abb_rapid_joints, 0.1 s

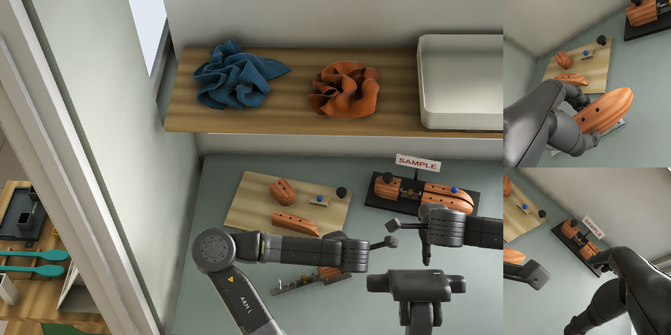R joints 145 28 -85 113 -85 95 -94, 434 -45 233, 0 0 -100, 100 0 0, 96, tips 15 -12 123, 21 106 124, 4 106 125, -13 107 122, -28 104 102. L joints 137 39 -103 131 79 -95 112, 450 146 87, 0 1 -100, -92 -40 0, 31, tips 15 -24 124, 23 -70 125, 6 -70 125, -10 -42 56, -22 -42 51. Torso joints 126. Base. Camera -465 142 1580, 62 13 -77, 11 -99 -8
T_ROB_R: MoveAbsJ [145.0,27.9,-84.9,113.2,-84.8,95.0,-94.4], vmax, fine, tool0;
T_ROB_R: g_MoveTo 96.0;
T_ROB_R: Set_thumb [14.9,-12.0,123.1];
T_ROB_R: Set_index [21.1,105.6,124.2];
T_ROB_R: Set_middle [3.9,106.3,125.3];
T_ROB_R: Set_ring [-12.6,106.7,121.6];
T_ROB_R: Set_little [-28.2,104.4,102.2];
T_ROB_L: MoveAbsJ [136.7,39.1,-102.7,130.7,79.4,-94.6,111.7], vmax, fine, tool0;
T_ROB_L: g_MoveTo 31.1;
T_ROB_L: Set_thumb [14.9,-24.0,124.1];
T_ROB_L: Set_index [23.1,-70.3,125.4];
T_ROB_L: Set_middle [5.8,-70.0,124.6];
T_ROB_L: Set_ring [-9.9,-42.3,56.2];
T_ROB_L: Set_little [-21.8,-41.5,51.2];
Set_torso [126.1];
Set_base [0.0,0.0,0.0];

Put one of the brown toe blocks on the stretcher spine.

T_ROB_L: MoveAbsJ [136.6,39.2,-102.7,130.6,79.4,-94.6,111.6], vmax, fine, tool0;
T_ROB_L: g_MoveTo 16.3;
T_ROB_L: Set_thumb [16.7,-48.7,117.0];
T_ROB_L: Set_index [22.3,-57.9,122.1];
T_ROB_L: Set_middle [6.1,-59.1,121.5];
T_ROB_L: Set_ring [-9.9,-43.3,55.2];
T_ROB_L: Set_little [-21.4,-41.6,51.1];
Set_base [0.2,0.0,0.0];
